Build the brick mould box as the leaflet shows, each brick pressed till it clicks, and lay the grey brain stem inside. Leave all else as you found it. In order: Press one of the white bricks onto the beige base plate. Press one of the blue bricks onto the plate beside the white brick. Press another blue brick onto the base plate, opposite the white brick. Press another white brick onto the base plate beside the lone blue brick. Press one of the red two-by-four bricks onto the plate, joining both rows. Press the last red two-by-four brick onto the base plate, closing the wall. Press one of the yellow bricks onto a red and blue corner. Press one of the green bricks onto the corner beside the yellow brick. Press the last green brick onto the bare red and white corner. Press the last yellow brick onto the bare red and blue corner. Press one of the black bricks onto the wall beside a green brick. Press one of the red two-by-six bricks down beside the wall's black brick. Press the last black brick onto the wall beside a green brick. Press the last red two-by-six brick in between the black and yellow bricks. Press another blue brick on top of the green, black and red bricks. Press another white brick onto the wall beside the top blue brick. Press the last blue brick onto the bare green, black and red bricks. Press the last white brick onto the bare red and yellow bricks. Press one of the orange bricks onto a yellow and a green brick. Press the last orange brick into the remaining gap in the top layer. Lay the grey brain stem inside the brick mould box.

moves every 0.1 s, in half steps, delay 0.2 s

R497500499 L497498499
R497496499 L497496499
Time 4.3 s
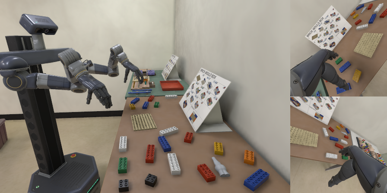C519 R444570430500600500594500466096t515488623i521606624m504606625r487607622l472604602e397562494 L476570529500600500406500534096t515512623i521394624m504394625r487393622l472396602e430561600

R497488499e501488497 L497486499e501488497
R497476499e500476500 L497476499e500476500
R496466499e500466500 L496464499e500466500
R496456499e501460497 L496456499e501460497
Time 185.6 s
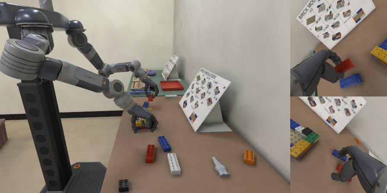C519 R493599411501600501599499514059t515510624i524583626m507584625r490540566l478539559e410510368 L507597526496600503400496505027t515475624i524433625m507433625r490457556l478458551e421558575

R474500408500502502500e498432496 L497500426500490500500e527490480
R476498413e490460497 L495500430500490502500e541488457
R479498421498502500500e459508489 L496498436502490502500
R479500427e437548486 L498498436502492500500
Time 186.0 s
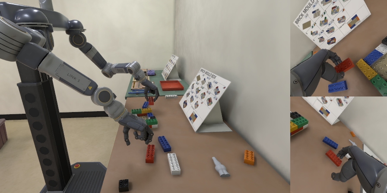C519 R488599390501600501599499513059t515510624i524583626m507584625r490540566l479539559e406497366 L506597509495600503400495497027t515475624i524433625m506433625r490457556l478458551e431555566

R477504425e431566491 L497498430500490502500
R474506420 L495498422500490502500
R477508421498500500500 L497500422500490502500
R479510425 L497502428500490502500
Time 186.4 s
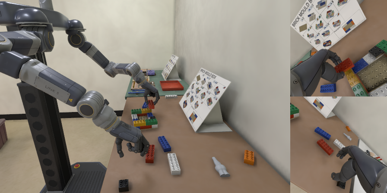C519 R483600372501600501599499512059t515510624i524583626m507584625r490540566l479539559e390509364 L505597493493600504401494490027t515475624i524433625m506433625r490457556l478458551e439552554

R482516437498500502500 L496506446500492500500
R485520451e495532508 L498510466500496500500
R490518473e502522506 L499510486500498500500
R493514490e504514504 L498506498
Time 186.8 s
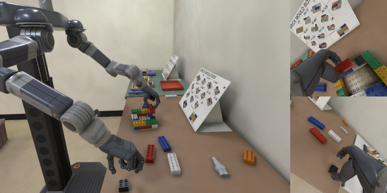C519 R479604357500600500599500512059t515510624i524583626m507584625r490540566l479539559e385518366 L505599480492600505402493484027t515475624i524433625m506433625r490457556l478458551e443549543

R496506500
R498500502 L498500502t501483496i499508498
L498500500
hold
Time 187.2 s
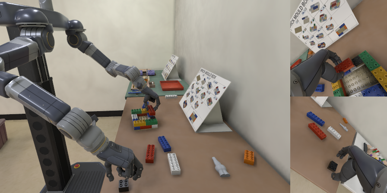C519 R479606356500600500599500512059t515510624i524583626m507584625r490540566l479539559e385520366 L505600480492600504402493484026t515475624i524433625m506433625r490457556l478458551e443549542

hold
hold
L498498506
Lt501485496
hold
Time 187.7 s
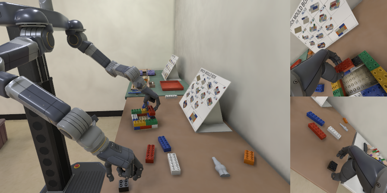C519 R479606356500600500599500512059t515510624i524583626m507584625r490540566l479539559e385520366 L505600479492600504402493484026t515475624i524433625m506433625r490457556l478458551e443549542

hold
R500498502 L496506504498502500500
L494512504496502498500
L496508502
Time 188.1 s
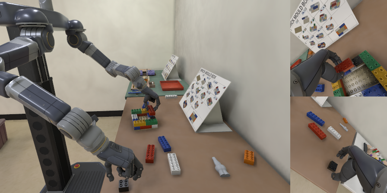C519 R479606356500600500599500512059t515510624i524583626m507584625r490540566l479539559e386520366 L505600480492600504401493484027t515475624i524433625m506433625r490457556l478458551e442549542

L498504500
L498504498498500498500
L496508500498500494500
L494512504495500490500
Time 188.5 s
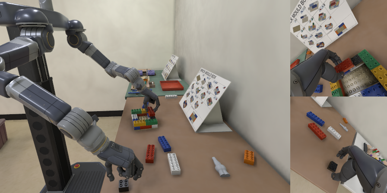C519 R479606356500600500599500512059t515510624i524583626m507584625r490540566l479539559e386520366 L505602480493600502401494485027t515475624i524433625m506433625r490457556l478458551e441551543

L494514506493500488500
L494512504
L496508504498500496500
L498506502
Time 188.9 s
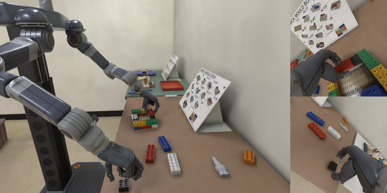C519 R479606357500600500599500512059t515510624i524583626m507584625r490540566l479539559e386520366 L504605480500600499401500485027t515475624i524433625m506433625r490457556l478458551e438554546

L498506502
L498506502t501483496e506494500
hold
R498498502
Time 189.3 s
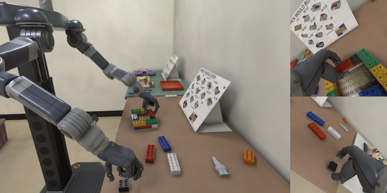C519 R479606356500600500599500512059t515510624i524583626m507584625r490540566l479539559e386520366 L504606480501600498401501485026t515475624i524433625m506434625r490457556l478458551e438554546

hold
R498500502t500505500i500496500m500496500 L498504502t501487497i499506499m500506498
R498510500t500513500i500488500m500488500 L498502502t500496499i500502499m500502499
R498520500500502500500i500488500m500488500 L498500502t500501500i500499500m500499500
R500526502t500511500i500488500m500488500 L498498502t500502500i500498500m500498500
